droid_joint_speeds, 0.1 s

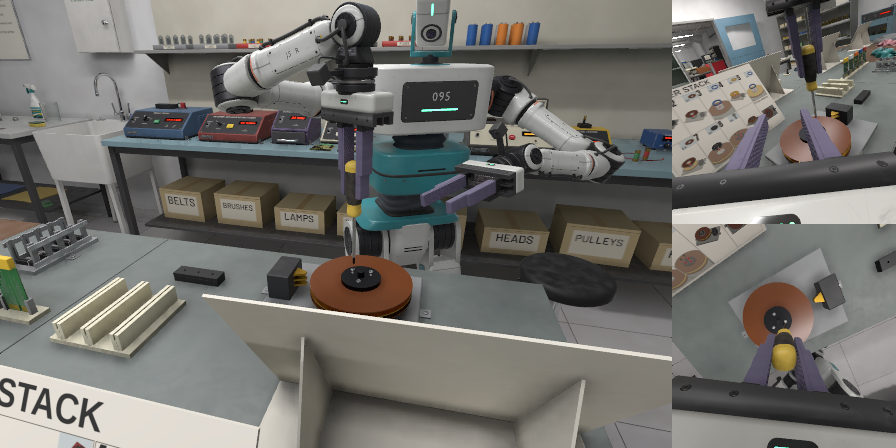R joints 106 58 -83 103 103 -108 -69, 433 -301 243, 2 0 -100, -90 -44 -1, 29. L joints 58 31 -74 116 -143 22 22, 451 -141 210, 35 -92 -16, -94 -34 -10, 52. Torso joints 386. Base. Camera 1046 -474 463, -89 20 -41, 22 97 -1

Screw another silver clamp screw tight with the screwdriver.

[-0.16, 0.03, 0.17, 0.01, -0.04, -0.04, -2.24, 0.85, 0.01, 0.00, 0.00, 0.01, 0.00, 0.01, 0.00, 0.59, -0.003, 0.000, 0.000, 0.00]
